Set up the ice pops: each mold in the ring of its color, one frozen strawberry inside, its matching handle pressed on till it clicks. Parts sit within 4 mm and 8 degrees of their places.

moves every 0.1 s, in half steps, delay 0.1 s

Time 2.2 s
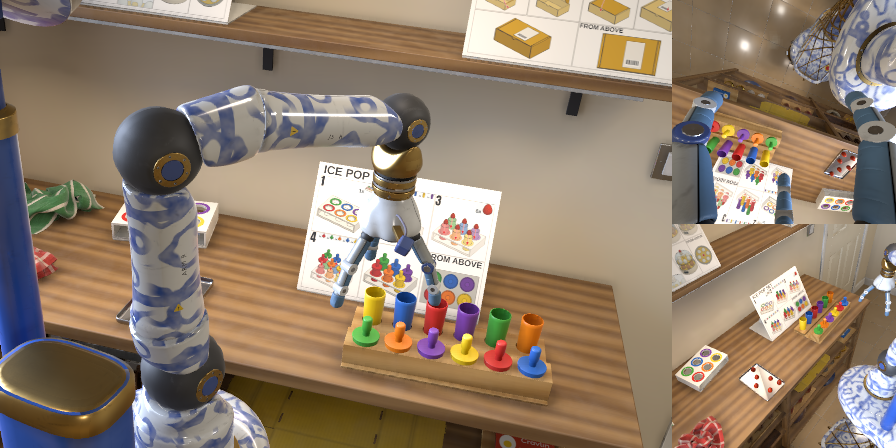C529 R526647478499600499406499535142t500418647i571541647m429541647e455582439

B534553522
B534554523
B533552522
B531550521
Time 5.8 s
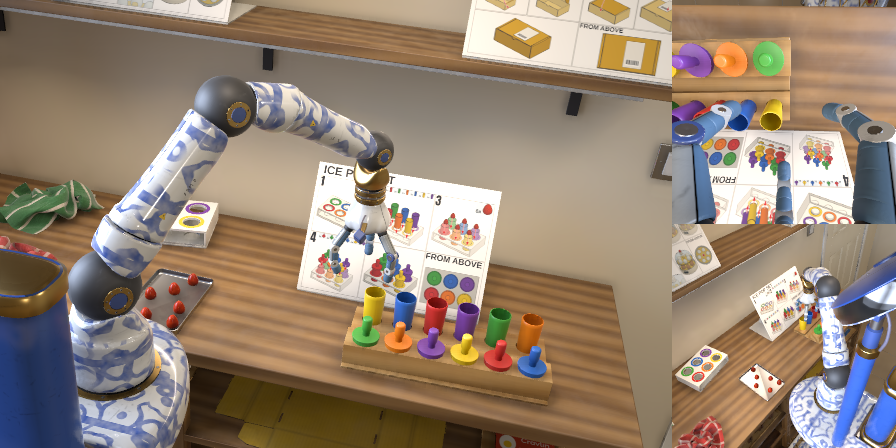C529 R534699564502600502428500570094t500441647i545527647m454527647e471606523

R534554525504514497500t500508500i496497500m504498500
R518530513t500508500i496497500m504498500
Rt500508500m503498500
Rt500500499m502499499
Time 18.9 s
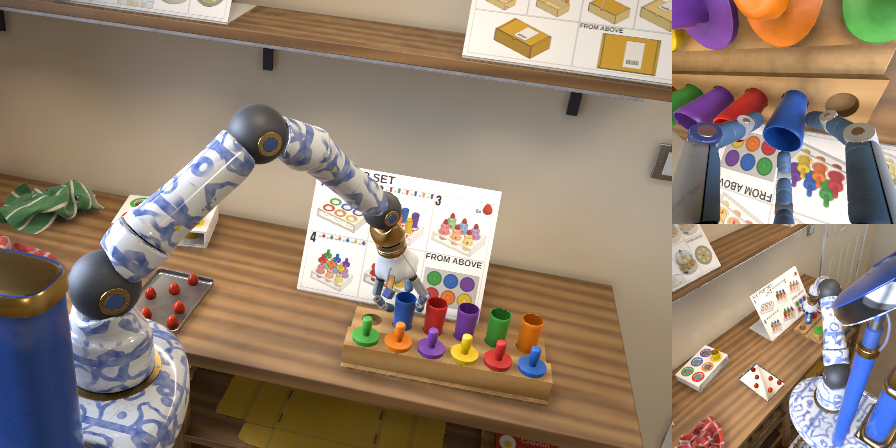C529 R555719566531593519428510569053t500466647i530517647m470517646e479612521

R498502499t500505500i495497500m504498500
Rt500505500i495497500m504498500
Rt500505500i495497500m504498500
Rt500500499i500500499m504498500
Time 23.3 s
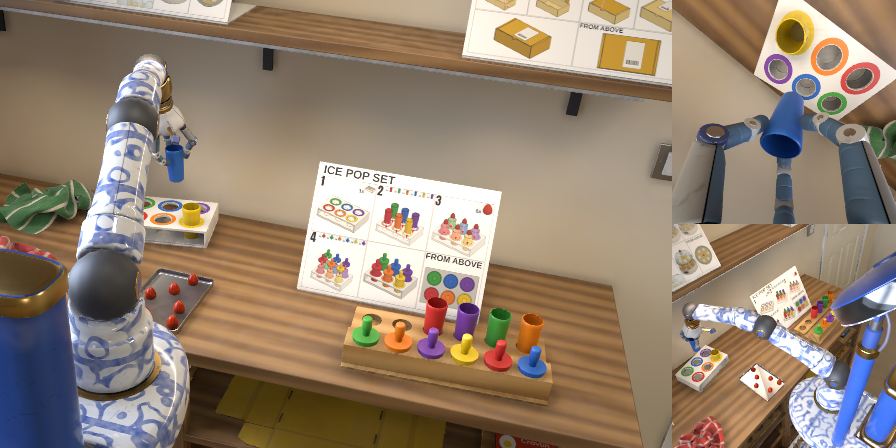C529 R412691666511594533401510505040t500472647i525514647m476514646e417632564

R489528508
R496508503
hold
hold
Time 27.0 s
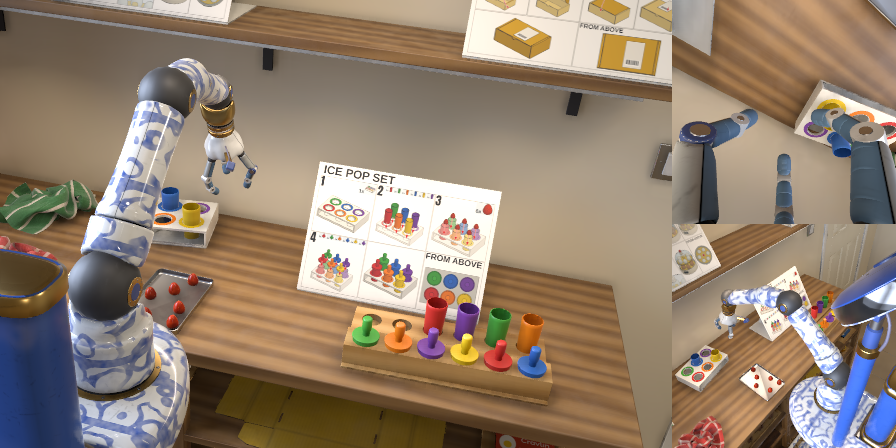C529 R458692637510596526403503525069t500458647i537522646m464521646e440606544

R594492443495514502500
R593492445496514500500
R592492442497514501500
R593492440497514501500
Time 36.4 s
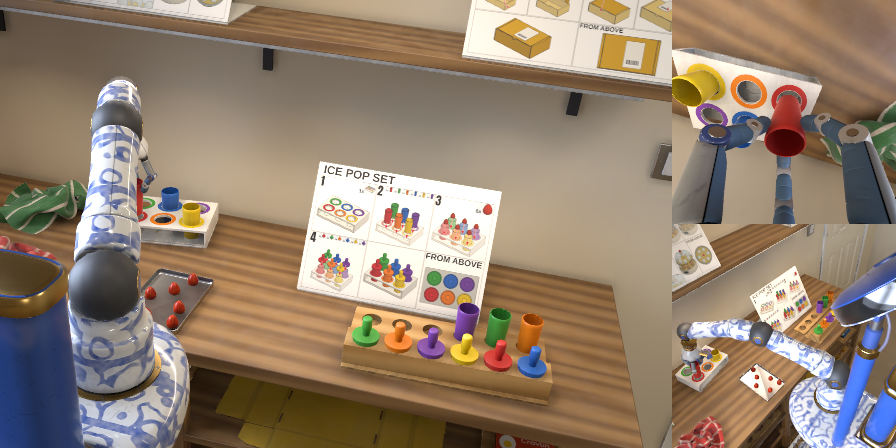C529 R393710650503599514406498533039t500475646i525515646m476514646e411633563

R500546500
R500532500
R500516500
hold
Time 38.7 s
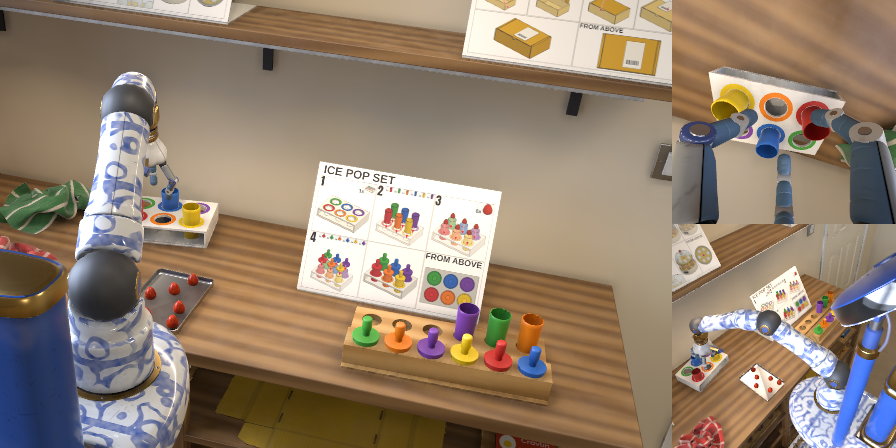C529 R411704642505599515407499536068t500458647i536522647m464521646e421616554

R597500456500506496500
R596500457500506496500
R599500456500506496500
R597498456500506496500
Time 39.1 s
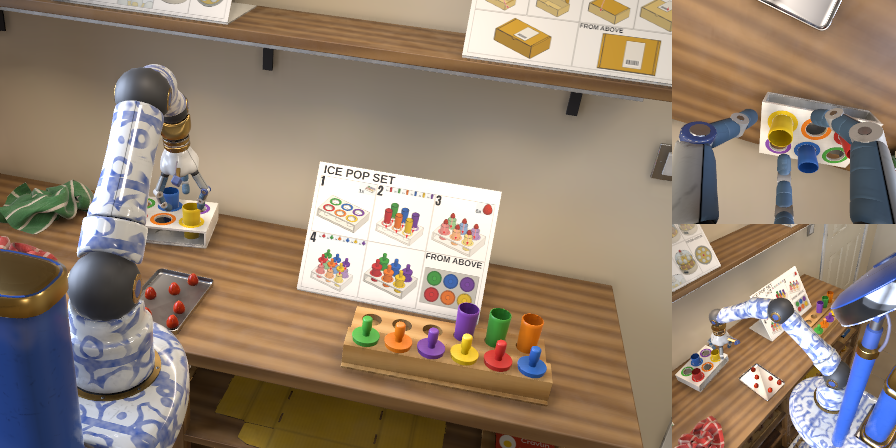C529 R433704631508598515408501540069t500458647i536522647m464521646e430607547

R597498456500506496500
R597500456500506496500
R597500456500508496500
R599500456502508496500
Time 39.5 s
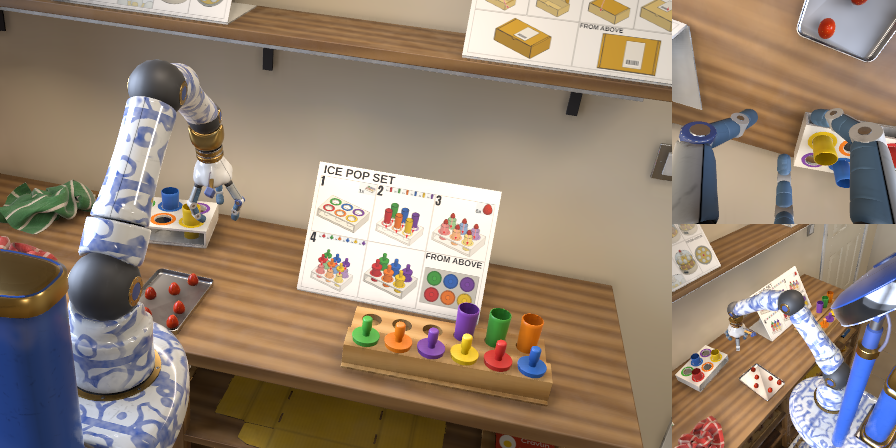C529 R457704620512598516411504545069t500458647i536522647m464521646e437602540

R599500456502508496500
R597500456500508496500
R597500456500508496500
R597500456501506494500
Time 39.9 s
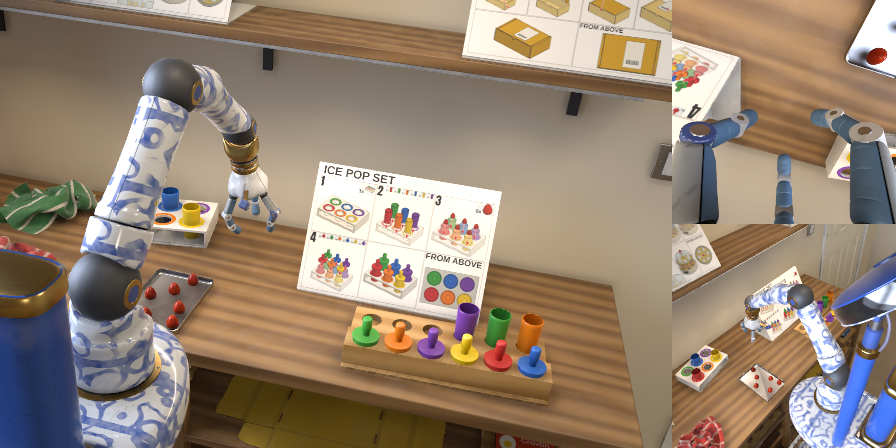C529 R476704611515598516413505549069t500458647i536522647m464521646e445600535

R597500456501506494500
R597500456502508496500
R597500456502508496500
R597500456501508494500
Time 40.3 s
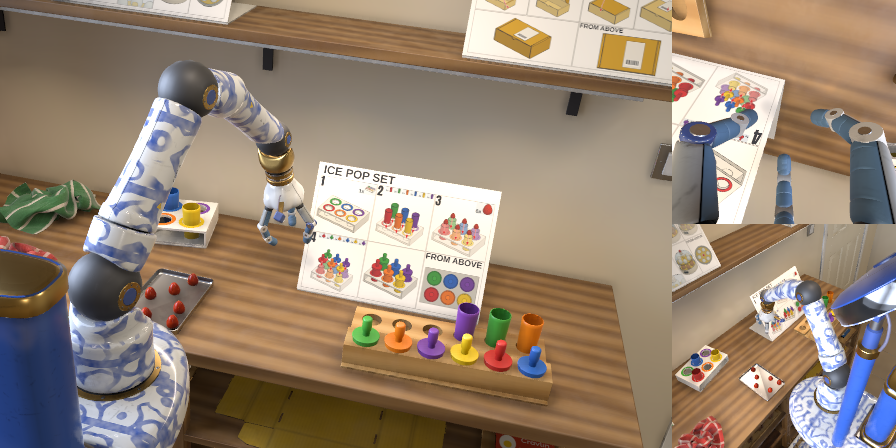C529 R497704601519597516416507554069t500458647i536522647m464521646e453600531

R597500456501508494500
R599500456503508495500
R599500456502508496500e536512491
R597500456502506496500
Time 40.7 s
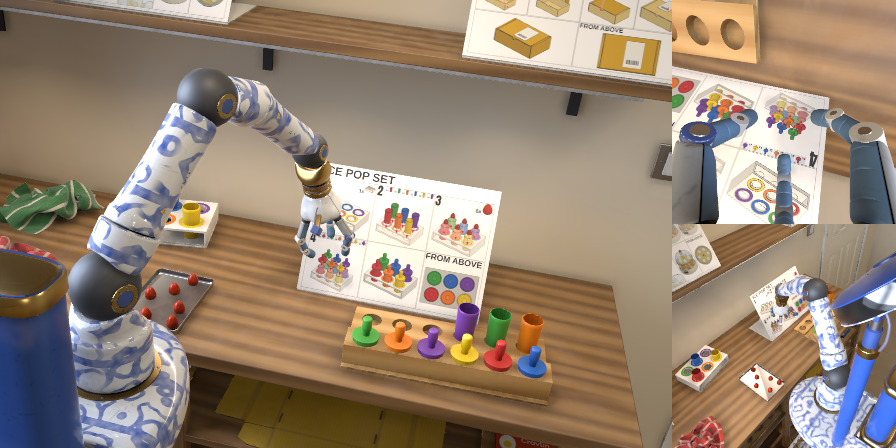C529 R519705591523596516420509559069t500458647i536522647m464521646e461602528

R597500456501506494500
R597500456501508494500
R597498456503508495500
R597500456502506496500
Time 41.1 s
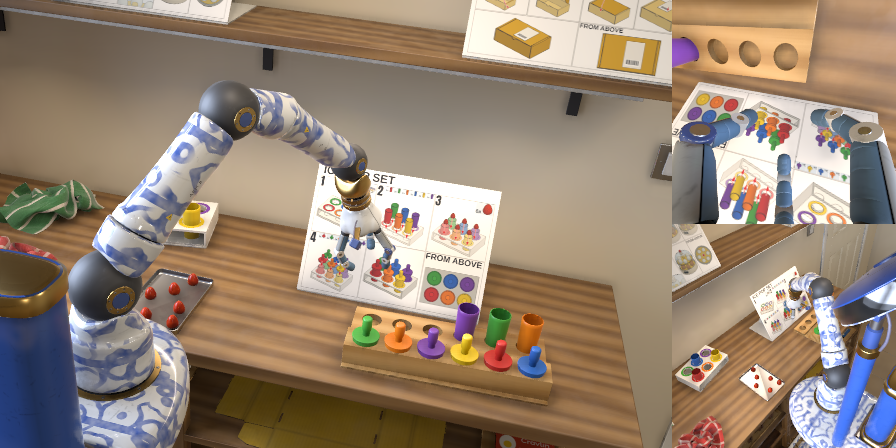C529 R540705581527595515423511563069t500458647i536522647m464521646e471607524

R598500454502506496500
R597500456503506495500
R597500456503506495500
R597500456502506496500
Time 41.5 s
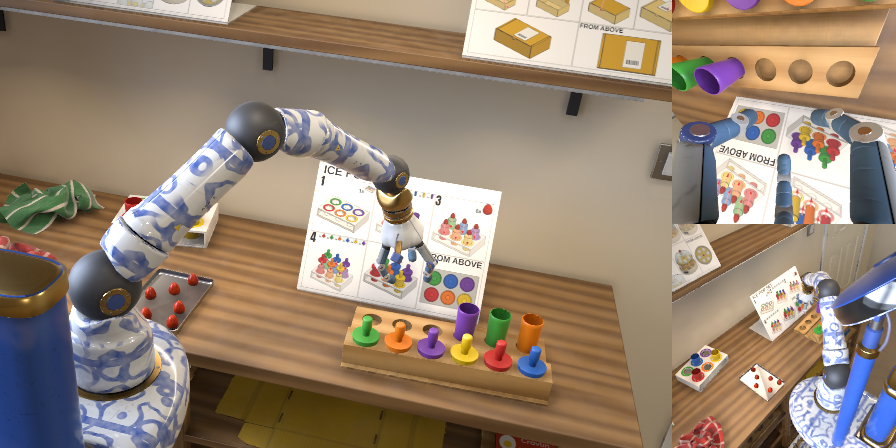C529 R562705571529594515426512566069t500458647i536522647m464521646e482615520

R597504456500504496500
R591508457500504496500
R574514467502504496500
R551520478
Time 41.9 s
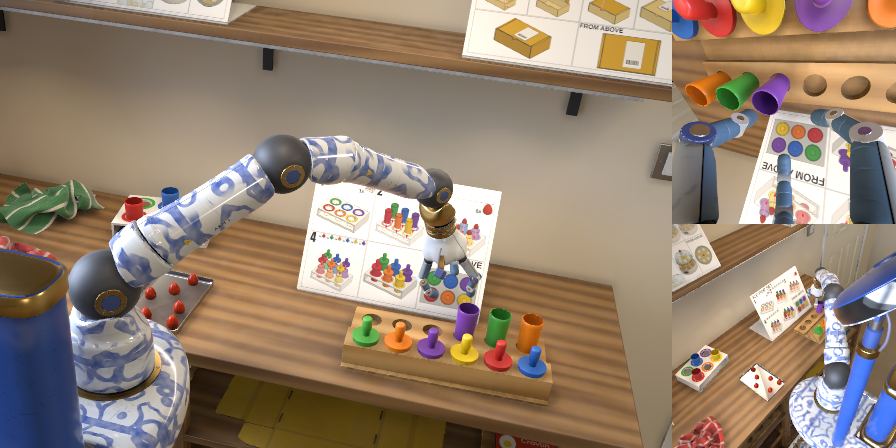C529 R582706561531594514428513569069t500458647i536522647m464521646e493628517

R528514489502502496500
hold
hold
hold
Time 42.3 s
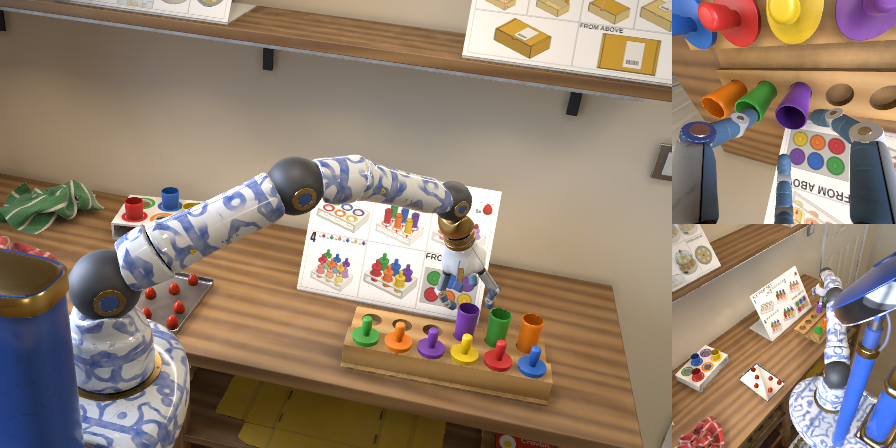C529 R587709559533593515429514569069t500458647i536522647m464521646e495631517

R498518499t500503500i498498500m502499500
R497536501t500505500i496497500m504498500
R499542502t500505500i496497500
R500538500t500505500i496497500m504497500
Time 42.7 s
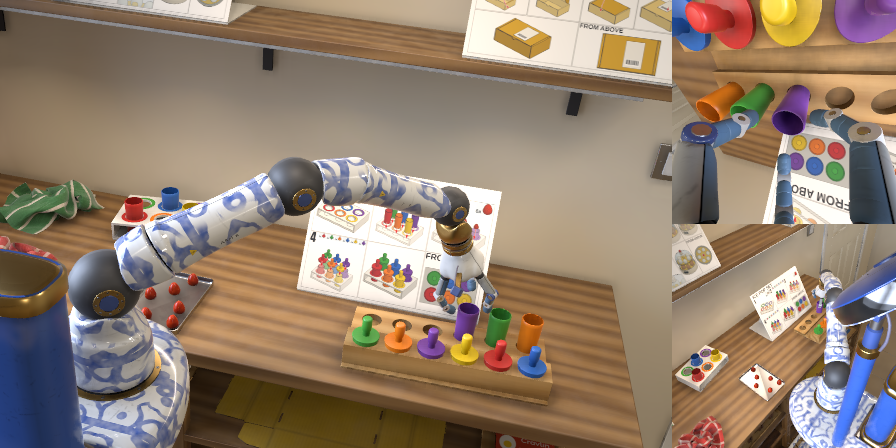C529 R587715559533593515429514569061t500462647i534519647m466520646e496633517

R498528499t500505500i496497500m504497500
R500518500t500505500i496498500m504497500
Rt500505500i495498500m504498500
R500502500t500505500i495498500m504498500
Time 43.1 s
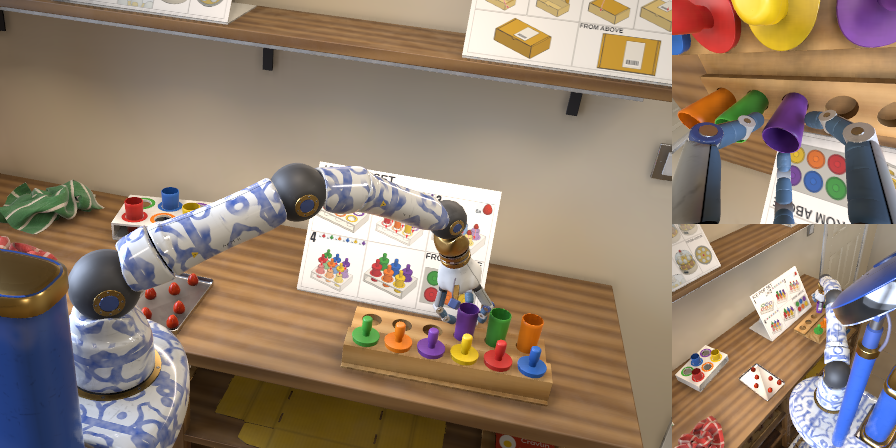C529 R587719559533593515429514569052t500467647i530517647m470517646e496635517

Rt500505500i496498500m504498500
Rt500505500i496497500m504498500
Rt500501500i500499500m504498500
Rt500503499i496497499m503498499
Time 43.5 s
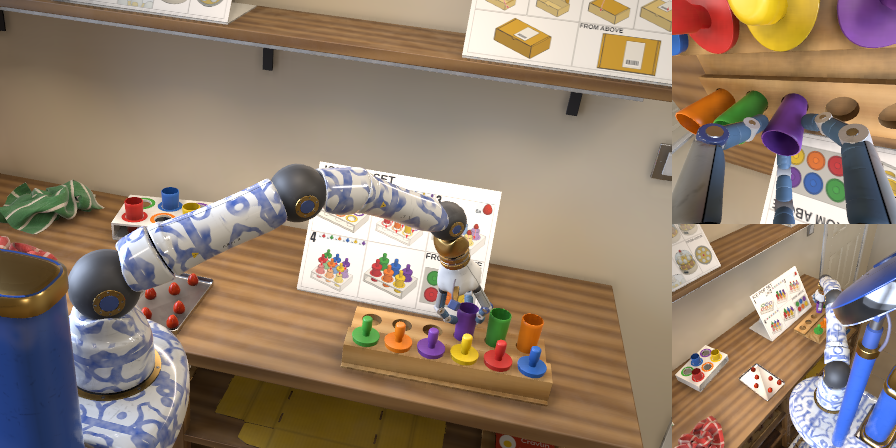C529 R587719559533593515429514569044t500472647i526515647m474515647e496635517

Rt500508497i490494496m508495497
Rt500512495i485492493m513492494
R500496500i485492494
R500476500t500511496
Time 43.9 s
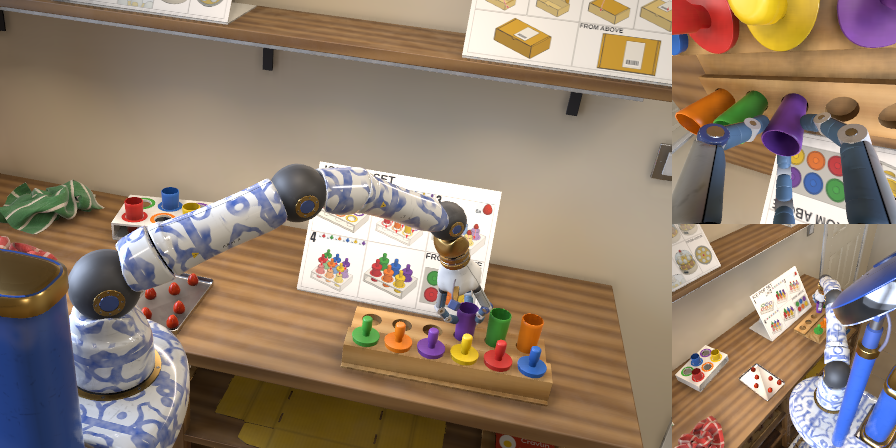C529 R587719559533593515429514569041t500473646i525515646m475514646e496635517

R497454501i487492495
R482450505500498500500
R465458512500496500500
R441466525500494500500
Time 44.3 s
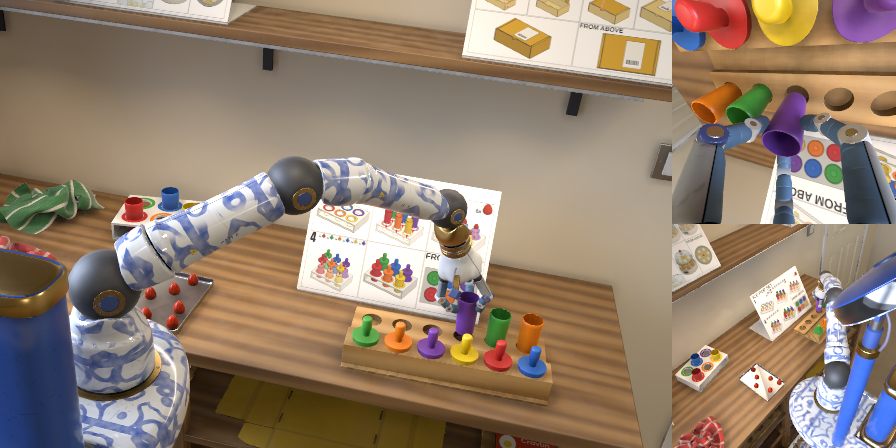C529 R585711560533593515429514569040t500473646i525515646m475514646e493627517

R417472533499492502500
R407476537499492502500
R404480538497490501500
R403484540497490501500
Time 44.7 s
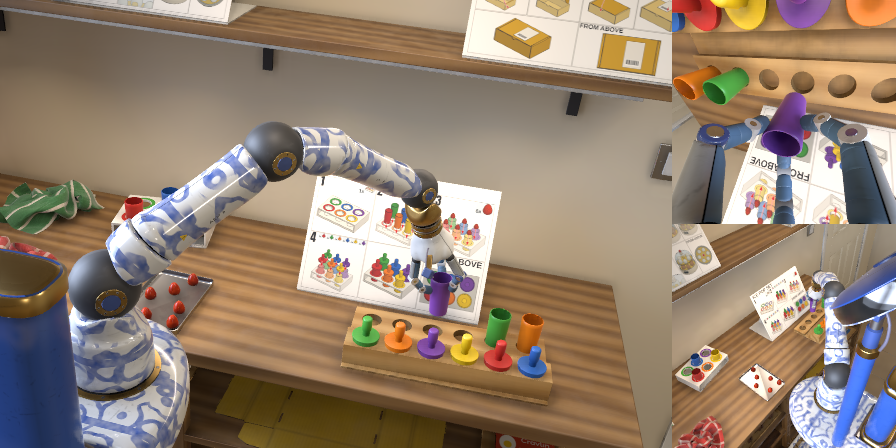C529 R567705567532593517425514565040t500473646i525515646m475514646e481612518

R403484540499490502500
R404482538498490504500
R404482538498490504500
R403484540499490502500
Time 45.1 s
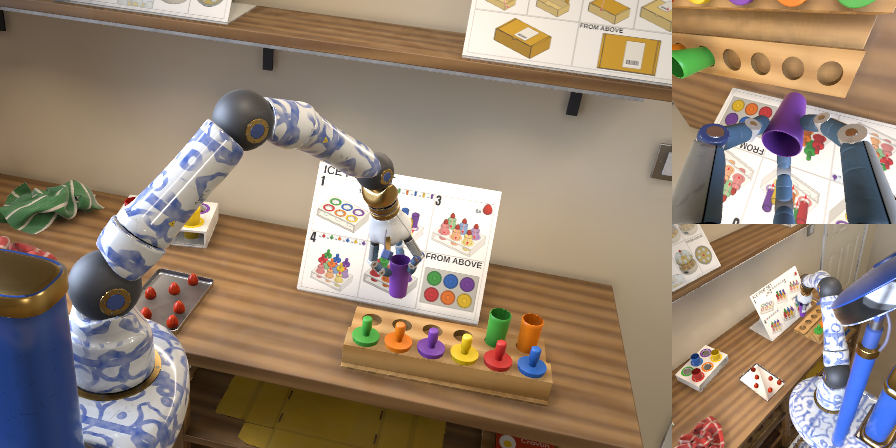C529 R546701576531593519420514559040t500473646i525515646m475514646e469603520

R403484540499490502500
R405484541499490502500e446476510
R406484543499490502500e448478511
R408484544499490502500
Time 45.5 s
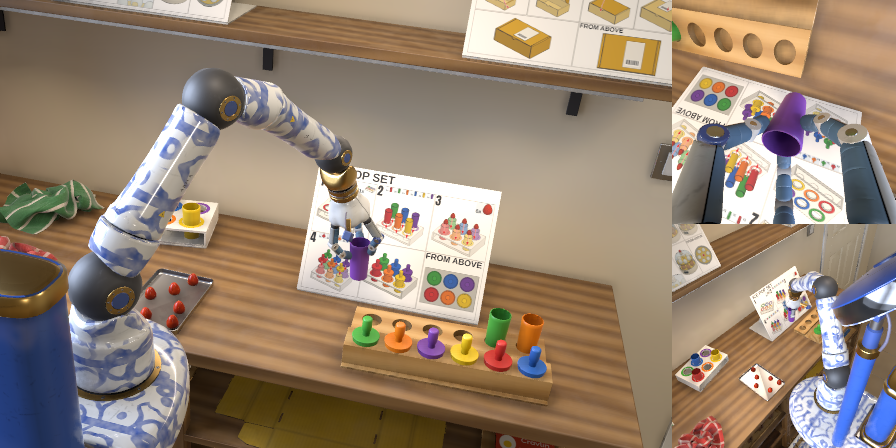C529 R524698585529593521416514552040t500473646i525515646m475514646e457597522

R409484547499490502500
R408484549499490502500
R409486551499490502500
R411488555499490502500
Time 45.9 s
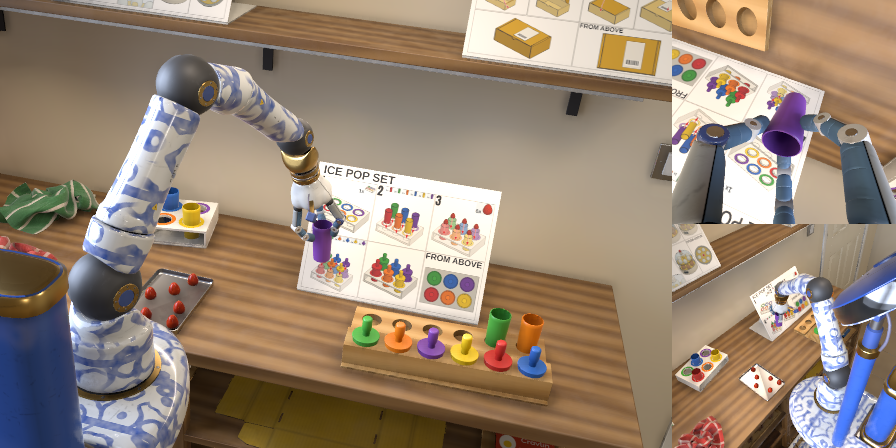C529 R504694596527594522412514546040t500473646i525515646m475514646e448594523

R412490558499490502500
R413492560499490502500
R417490562500490500500
R420492566502490501500
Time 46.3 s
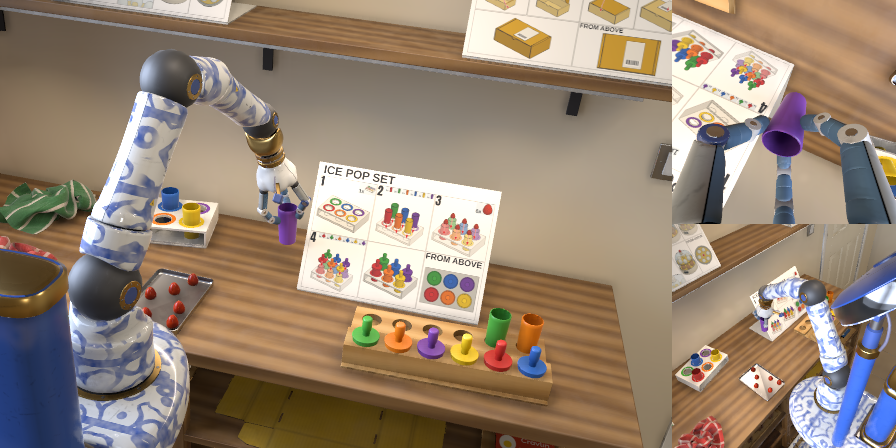C529 R485692610525594524409514539040t500473646i525515646m475514646e442595529

R421494567502490501500
R422494569502490501500
R421494571502488501500
R423496572502488501500
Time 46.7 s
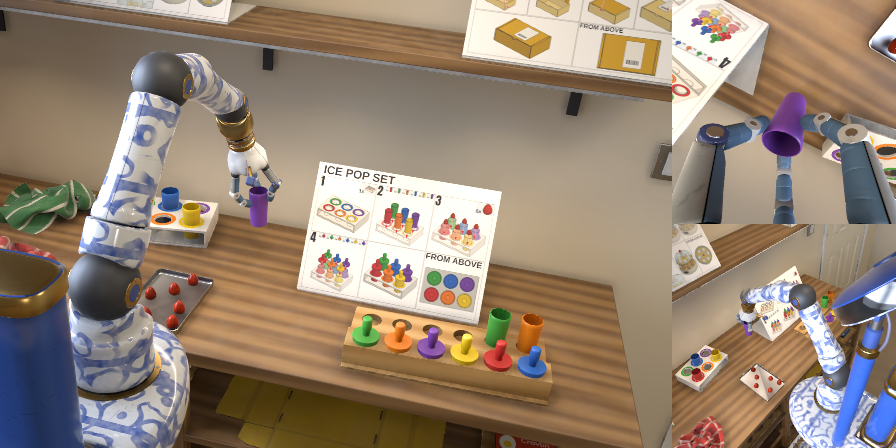C529 R467690625523594526406514532040t500473646i525515646m475514646e437599537

R425496573502490501500
R427496574503490499500
R429496574503490499500
R429498574502490501500
